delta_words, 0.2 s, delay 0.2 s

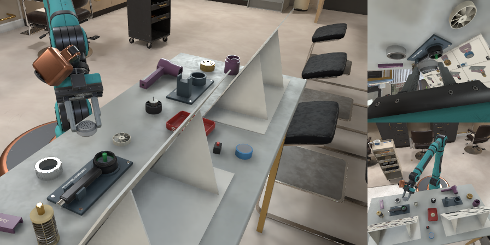R -217 442 674, 29 64 -72, 93 0 38, 47. Camera 537, 2 54 84, 100 -4 0

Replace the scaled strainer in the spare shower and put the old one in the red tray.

R right 49 down 12 near 52 ccw 2 close 10
